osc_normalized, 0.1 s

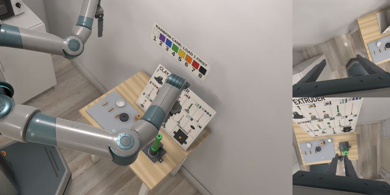R 694 -393 325, 0 0 -100, -5 -100 0, 24. L 675 307 310, 0 0 -100, 0 -100 0, 128. Base. Camera 146 -857 1434, 39 44 -81, 85 -51 13

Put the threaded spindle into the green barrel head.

[-0.002, -0.021, -0.031, 0.000, 0.000, 0.000, 0.72, 0.000, 0.000, 0.000, 0.000, 0.000, 0.000, -1.00, 0.000, 0.000, 0.000]
